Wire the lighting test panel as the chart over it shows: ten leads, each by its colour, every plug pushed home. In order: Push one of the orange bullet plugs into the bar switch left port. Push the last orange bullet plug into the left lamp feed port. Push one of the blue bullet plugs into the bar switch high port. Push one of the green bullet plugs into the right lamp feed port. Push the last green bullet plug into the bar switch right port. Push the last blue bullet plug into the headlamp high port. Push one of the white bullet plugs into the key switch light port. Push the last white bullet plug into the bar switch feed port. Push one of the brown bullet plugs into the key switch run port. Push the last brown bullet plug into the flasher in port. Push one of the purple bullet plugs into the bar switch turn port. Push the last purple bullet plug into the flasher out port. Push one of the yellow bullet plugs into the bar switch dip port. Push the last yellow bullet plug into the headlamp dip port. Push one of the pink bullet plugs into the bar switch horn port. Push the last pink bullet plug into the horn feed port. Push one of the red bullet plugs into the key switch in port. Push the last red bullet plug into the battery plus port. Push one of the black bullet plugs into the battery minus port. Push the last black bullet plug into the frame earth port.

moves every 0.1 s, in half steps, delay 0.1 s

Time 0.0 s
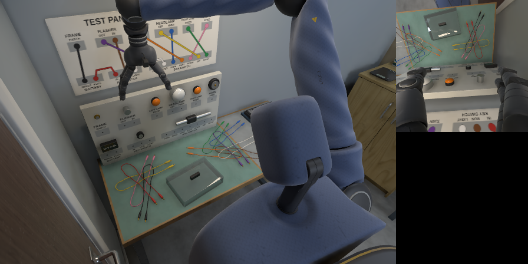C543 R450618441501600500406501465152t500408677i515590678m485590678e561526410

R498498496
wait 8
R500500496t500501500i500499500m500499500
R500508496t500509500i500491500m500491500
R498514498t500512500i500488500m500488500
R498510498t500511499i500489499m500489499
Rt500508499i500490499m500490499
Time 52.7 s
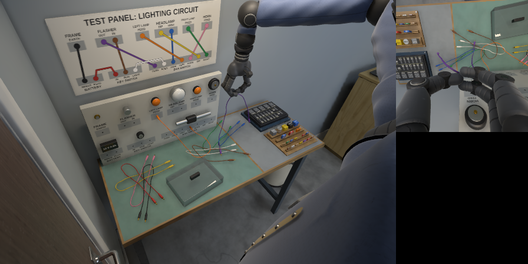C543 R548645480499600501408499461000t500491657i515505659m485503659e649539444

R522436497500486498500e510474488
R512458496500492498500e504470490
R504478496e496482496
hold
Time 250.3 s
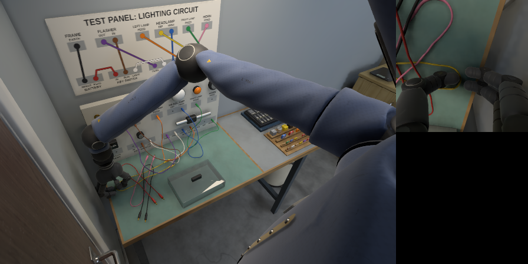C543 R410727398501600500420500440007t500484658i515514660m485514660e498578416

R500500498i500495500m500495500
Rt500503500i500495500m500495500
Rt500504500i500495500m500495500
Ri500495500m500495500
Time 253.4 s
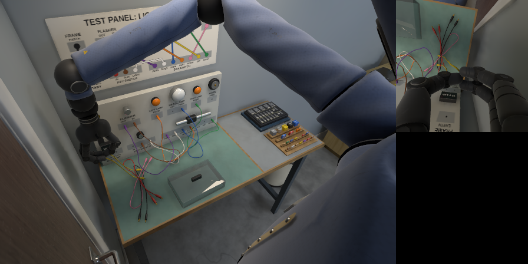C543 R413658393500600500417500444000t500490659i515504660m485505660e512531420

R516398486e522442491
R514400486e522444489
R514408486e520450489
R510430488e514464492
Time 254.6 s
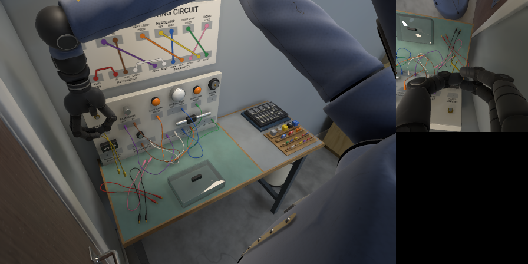C543 R417631390500600500417500444000t500490659i515504660m485505660e519514418

hold
hold
hold
hold
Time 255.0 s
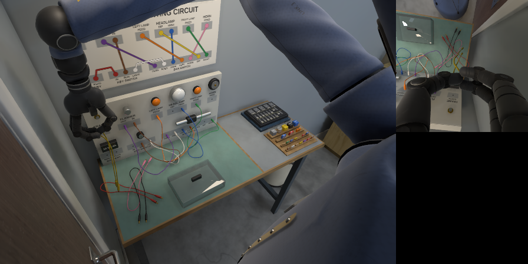C543 R417631390500600500417500444000t500490659i515504660m485505660e519514418

hold
hold
hold
hold
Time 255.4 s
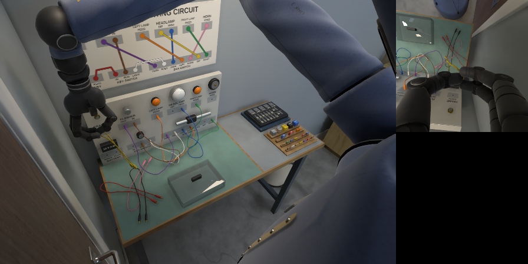C543 R417631390500600500417500444000t500490659i515504660m485505660e519514418

hold
hold
hold
hold
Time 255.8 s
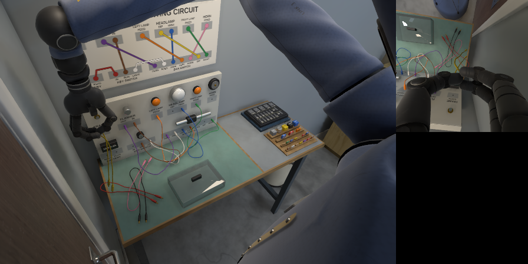C543 R417631390500600500417500444000t500490659i515504660m485505660e519514418

hold
hold
hold
hold
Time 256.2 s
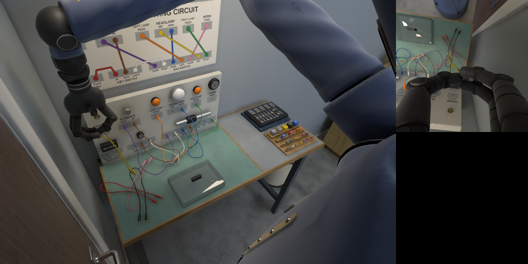C543 R417631390500600500417500444000t500490659i515504660m485505660e519514418

hold
hold
hold
hold
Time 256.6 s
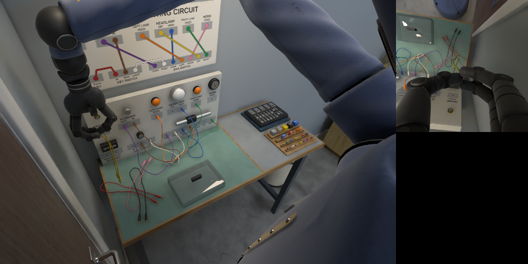C543 R417631390500600500417500444000t500490659i515504660m485505660e519514418

hold
hold
hold
hold
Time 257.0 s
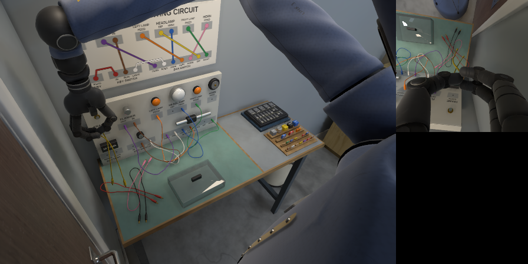C543 R417631390500600500417500444000t500490659i515504660m485505660e519514418

hold
hold
hold
hold
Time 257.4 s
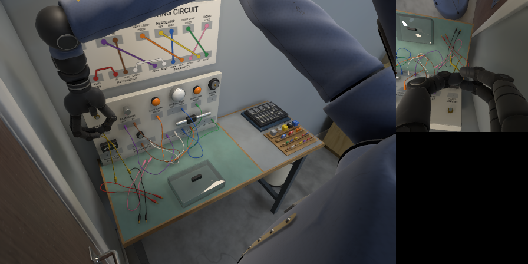C543 R417631390500600500417500444000t500490659i515504660m485505660e519514418

hold
hold
hold
hold
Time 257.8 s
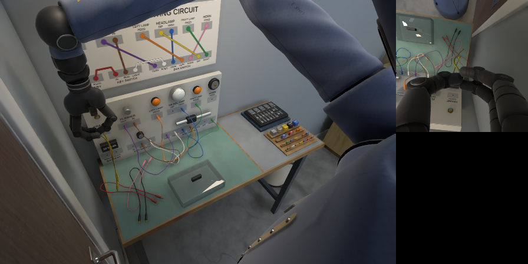C543 R417631390500600500417500444000t500490659i515504660m485505660e519514418

hold
hold
hold
hold
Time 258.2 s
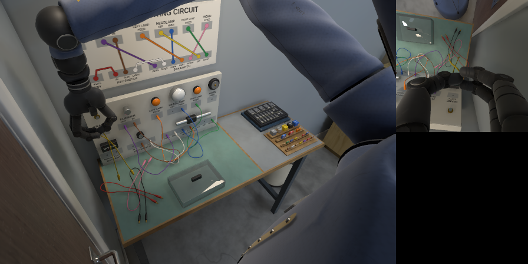C543 R417631390500600500417500444000t500490659i515504660m485505660e519514418

hold
hold
hold
hold
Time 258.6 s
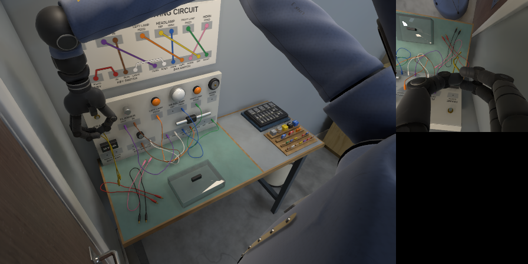C543 R417631390500600500417500444000t500490659i515504660m485505660e519514418

hold
hold
hold
hold
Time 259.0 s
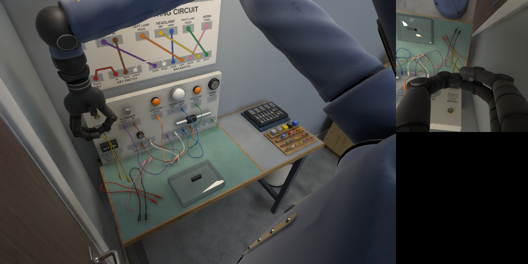C543 R417631390500600500417500444000t500490659i515504660m485505660e519514418

hold
hold
hold
hold
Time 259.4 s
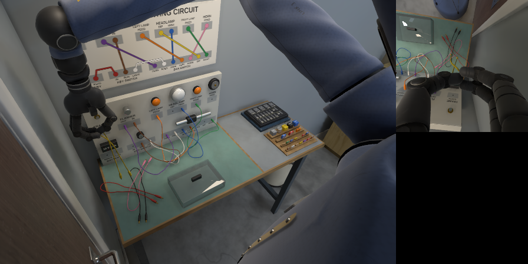C543 R417631390500600500417500444000t500490659i515504660m485505660e519514418

R516498500500498500500
R538496503500496500500
R566494506500492500500
R590494510500490500500e571488540
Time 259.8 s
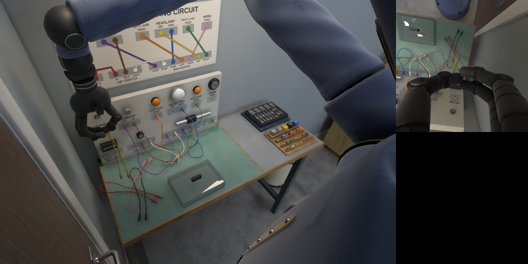C543 R425631391500600500419500441000t500490659i515504660m485505660e526513422

R602494513500490500500e583486544
R608494515500490498500e587490544
R607494523500488498500e591494542
R603496533500486498500e597496540
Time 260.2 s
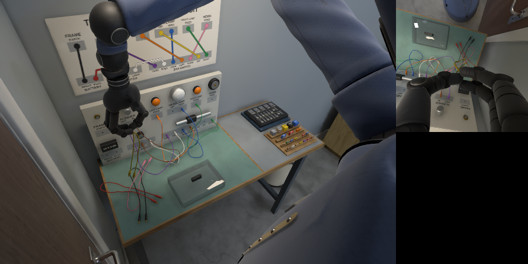C543 R449630396499600500424500435000t500490659i515504660m485505660e547509432

R603498545498486498500e603498537
R604498557500484498500e607500535
R604498563500484498500e609504531
R604500561500484498500e611506525
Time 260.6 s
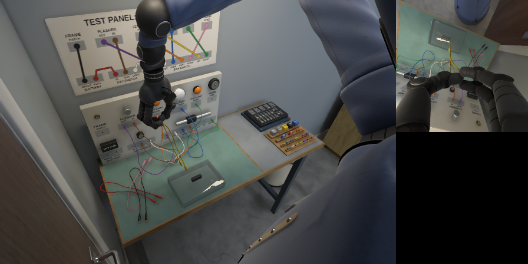C543 R472630408499600500433499426000t500490659i515504660m485505660e572509439

R604500563500484498500e611506519
R602498563502484498500e610510515
R602498561502484498500e614514513
R602498561502484498500e612516507
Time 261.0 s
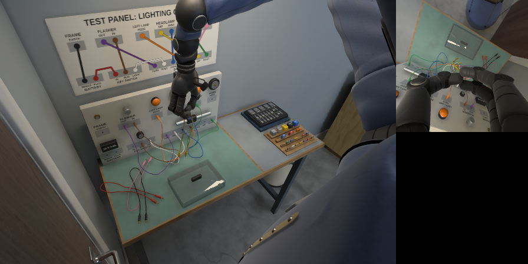C543 R496630423499600500443499418000t500490659i515504660m485505660e599511443

R602498563500484498500e612520503
R602500563500484498500e612520497
R604500563502484498500e608522493
R600498561502484498500e604526489
